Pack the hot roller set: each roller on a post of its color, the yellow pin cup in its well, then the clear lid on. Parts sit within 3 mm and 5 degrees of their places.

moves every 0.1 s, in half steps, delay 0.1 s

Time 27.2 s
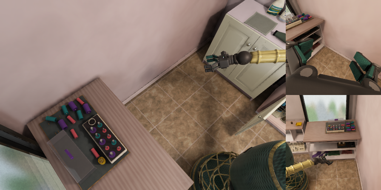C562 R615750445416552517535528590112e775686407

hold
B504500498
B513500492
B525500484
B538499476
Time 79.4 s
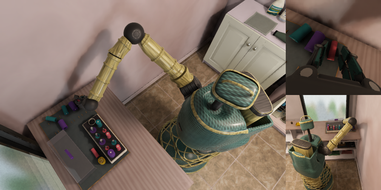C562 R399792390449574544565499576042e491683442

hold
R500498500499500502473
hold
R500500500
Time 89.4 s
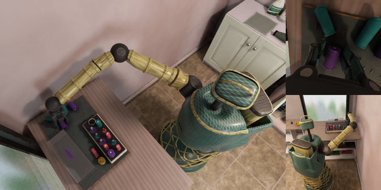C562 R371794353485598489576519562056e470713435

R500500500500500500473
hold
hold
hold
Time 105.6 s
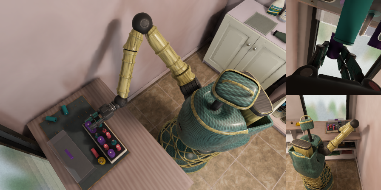C562 R428762339425501434566499425037e503678458

R503506500502500501500
R506512502
R504516501
R503516500
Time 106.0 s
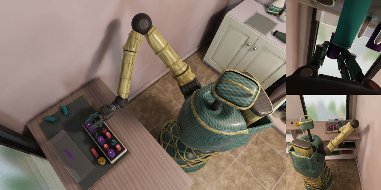C562 R429764340425501434566500425037e501679457

R501522498
R500530500
R500536500
R500538500e475522489
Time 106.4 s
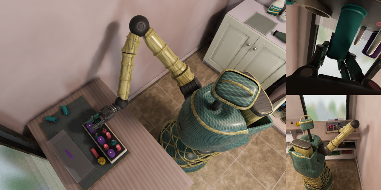C562 R429770340425501434566500425037e497683457

R500534500e478518489
R501526498
R501516498
R500510500
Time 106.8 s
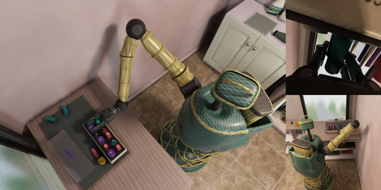C562 R429776340425500434566500425037e493686455

hold
hold
R500502500500500500513
hold
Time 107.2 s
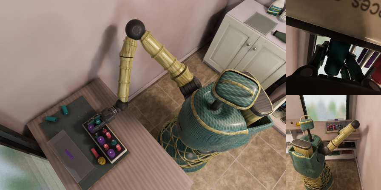C562 R429777340425500434566500425037e493687455

hold
R501498498
R501496498
R501488498
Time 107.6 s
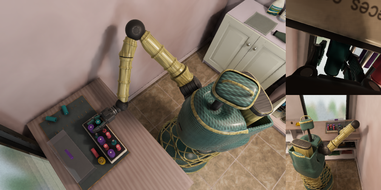C562 R429777340425500434566500425050e493687455

R500478500
R501462498503498500500e530470505
R501450496507496498500e543456505
R502444488514490499500e553448506
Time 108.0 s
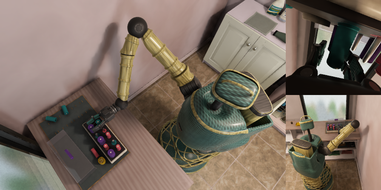C562 R429769339426502433567501426050e499681456

R503446484521484497500e559446505
R503456481527480496500e554450504
R503466479528478498500e546460502
R504484477531478498500e533474499
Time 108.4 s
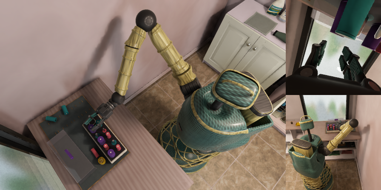C562 R430760335437516424577512438050e510671457

R503496479531478498485e520484498
R504500477533478499500e510490501
R504502477533480499500
R504502477533480499500
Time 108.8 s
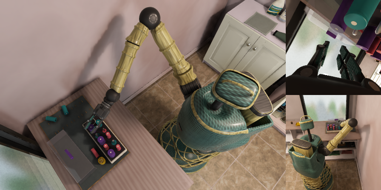C562 R430760331449536422586525456035e513668457

R505500478531480500500
R504502480533480502500
R503502479533480502500
R504502477533482502500
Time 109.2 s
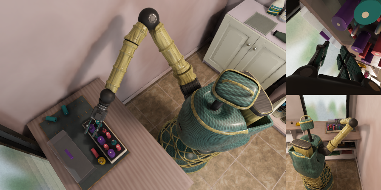C562 R431760326460554426591535477035e510671458

R503502479533482502500
R504502477534482503500
R503502479534484503500
R505500478534484503500
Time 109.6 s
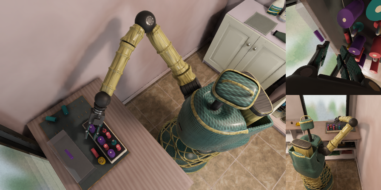C562 R432761321468571437592540498035e506672452

R507500477534484503500
R504502477534484503500
R504502477534486503500
R503502479534486503500
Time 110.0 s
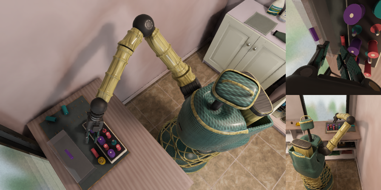C562 R433761316473586457589540522035e504668440

R503500479534486503500
R503502479536488501500
R504502477537488503500
R504500477537488503500
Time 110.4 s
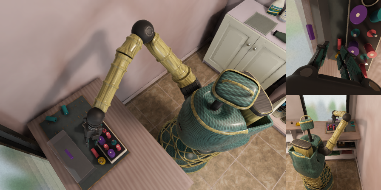C562 R433761312474594476586534539035e503664424

R503502479536488501500
R503512479536490501500
R503526479537490503500
R504540477537490503500
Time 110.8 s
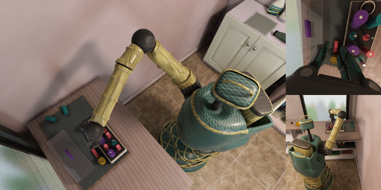C562 R434764308474597500581522554035e504663404

R503552479537490503500
R501558480536490501500
R504560480534492500500
R503558481528494501500
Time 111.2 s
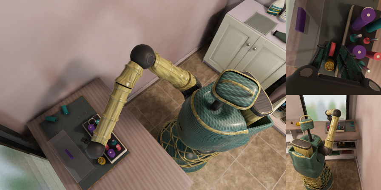C562 R434776304472593524577507564035e502667382

R503552487523496501500
R501538496513496500500
R501524498504498501500
R500512500
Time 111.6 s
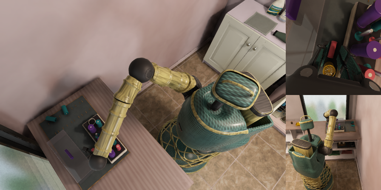C562 R434785302471590533575500566035e501671372

R501502498500500500500
hold
hold
R500508500
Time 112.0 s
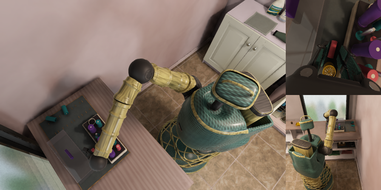C562 R435785302471590533575500566035e501671372

R500518500498500499500
R499528502
R499530502
R500526500
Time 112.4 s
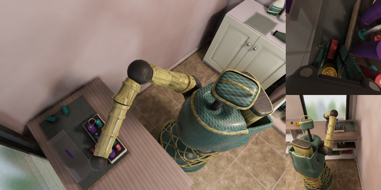C562 R434791302472590533575500566035e499673371

R501520498
R500510500
hold
hold
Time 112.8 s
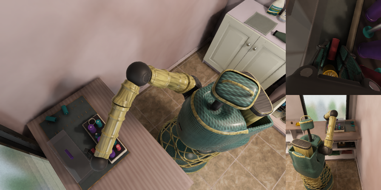C562 R434793302472590533575500566035e498674370

R500500500500500500480
hold
hold
R501500498
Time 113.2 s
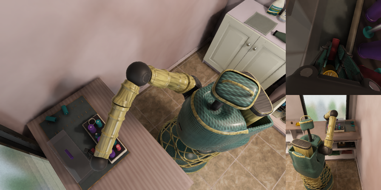C562 R434793302472590533575500566022e498674370

hold
R500500500500500500492
R500500500
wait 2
R500492500
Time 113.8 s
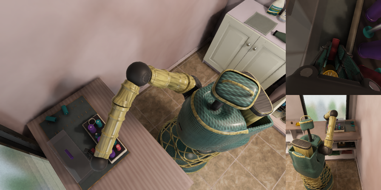C562 R434793302472590533575500566022e498674370

R500480500
R500464500
R502452501
R502440504496502499500
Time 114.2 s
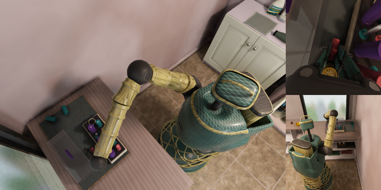C562 R434785302472590532575500566022e500672372

R503432508491506498500
R507428516484510494500
R509428523478514492500
R509432526471516491500
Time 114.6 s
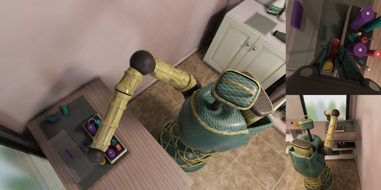C562 R436771305477594524580504560022e503666385

R511436528468518491500
R509446529468520491500
R511458528467518493500
R509474526468518494500
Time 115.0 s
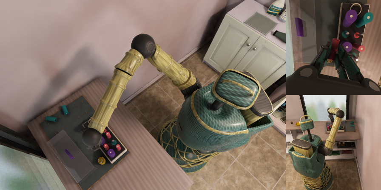C562 R438759311484599503588513546022e504662407

R511486528468518494500
R509496526465516494500
R508498528465516494500
R508498528465516494500
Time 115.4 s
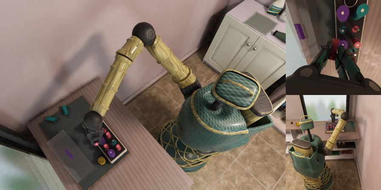C562 R440758317487597480593519531022e504664427

R509500526467516496500
R510500525467518496500
R510498525467518496500
R509496526467518496500
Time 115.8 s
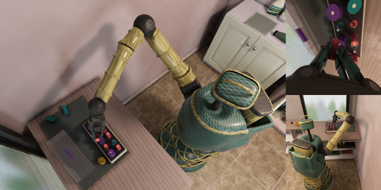C562 R442758322487590458597521513022e506669446

R509498526467518496500
R509498526467518496500
R509498526467518496500
R509498526469520497500
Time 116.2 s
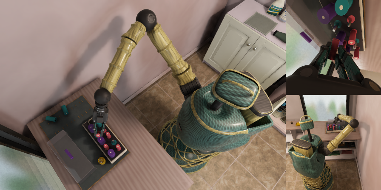C562 R444757328482577439598518494022e509675463

R509498526469522497500
R509498523470522498500
R508498525471522497500
R508498525473524498500
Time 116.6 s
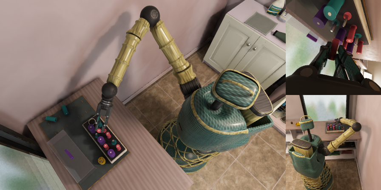C562 R446757334473562426596511474022e515677474

R508498525473526498500
R509502523476528498500
R507510522477528499500
R506520518482524500500
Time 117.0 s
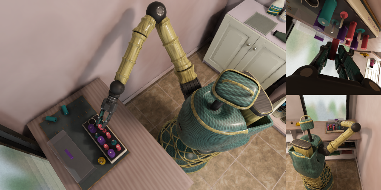C562 R447758339458547422589503454022e524669472

R502528513487518500500
R502528507494510500500
R502524501
R500512500500502500500
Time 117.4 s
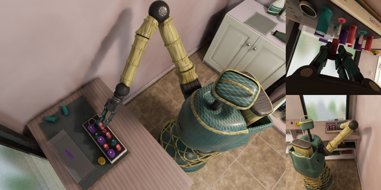C562 R448763341451542424584500446022e525665467

R500504500
hold
hold
R501502498503500500500
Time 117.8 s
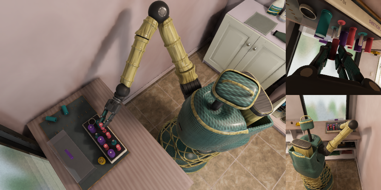C562 R448764341451542424584500445022e525665466

R504506498
R504512498503500500500
R503518500
R500524500
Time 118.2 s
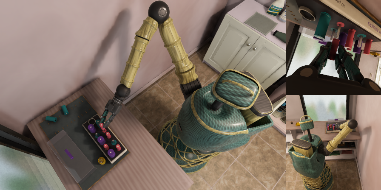C562 R448766341451544425584500445022e524664463

R500528500
R501536498
R501540498
R500534500
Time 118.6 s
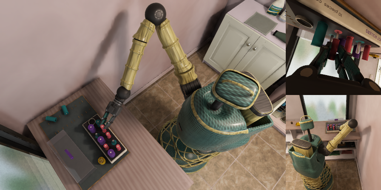C562 R448775341451544425584500445022e519666461

R500524500
R500516500
R500510500
hold
